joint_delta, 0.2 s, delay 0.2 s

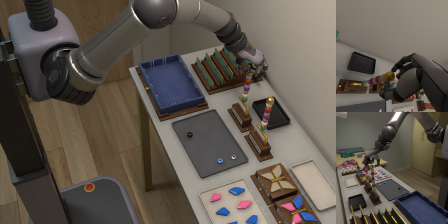R joints 139 12 18 94 103 43 -85, 585 -168 213, -1 0 -100, 81 -58 0, 15, tips 14 20 91, 14 58 91, 5 37 61, -8 34 54. Torso joints 812. Base. Camera -2 -937 1088, 26 61 -75, 92 -39 0

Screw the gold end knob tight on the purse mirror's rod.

R513620514542437351224492t500505500i500495500m500500501r500500501 B500500500
